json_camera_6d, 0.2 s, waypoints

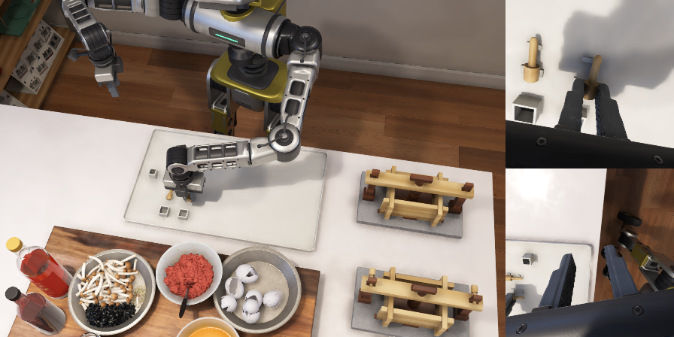R -411 -242 1570, 4 51 86, -10 -85 51, 34. L -191 84 1586, 4 51 86, 99 12 -12, 15. Base. Camera 1432, -4 -51 -86
{"right": {"position": [-0.411, -0.242, 1.570], "rotation": [-0.994, 0.104, -0.014, -0.097, -0.854, 0.511], "gripper": 0.034}, "left": {"position": [-0.191, 0.084, 1.586], "rotation": [0.164, -0.852, 0.498, 0.985, 0.119, -0.121], "gripper": 0.015}, "base": [0.000, 0.000, 0.000]}

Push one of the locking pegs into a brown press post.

{"right": {"position": [-0.411, -0.242, 1.570], "rotation": [-0.995, 0.104, -0.015, -0.097, -0.854, 0.511], "gripper": 0.034}, "left": {"position": [-0.160, 0.073, 1.570], "rotation": [0.038, -0.860, 0.508, 0.998, 0.011, -0.057], "gripper": 0.000}, "base": [0.000, 0.000, 0.000]}
